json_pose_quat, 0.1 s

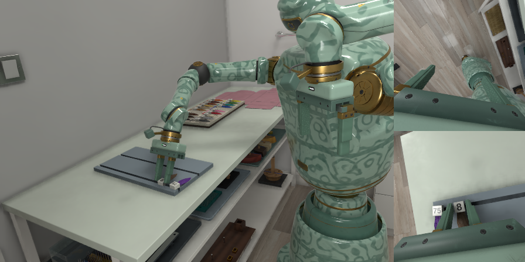R 637 -50 34, 36 31 -88, 65 -76 0, 29. L 336 334 250, -4 0 -100, 1 -100 0, 110. Base. Camera 704 827 490, -21 -92 -33, -96 25 -10
{"right": {"position": [0.637, -0.050, 0.034], "rotation": [0.087, -0.909, -0.337, -0.231], "gripper": 0.029}, "left": {"position": [0.336, 0.334, 0.250], "rotation": [0.001, -1.000, -0.005, 0.018], "gripper": 0.110}, "base": [0.000, 0.000, 0.000]}

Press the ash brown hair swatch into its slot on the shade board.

{"right": {"position": [0.638, -0.050, 0.034], "rotation": [0.086, -0.909, -0.337, -0.227], "gripper": 0.000}, "left": {"position": [0.337, 0.334, 0.250]}}
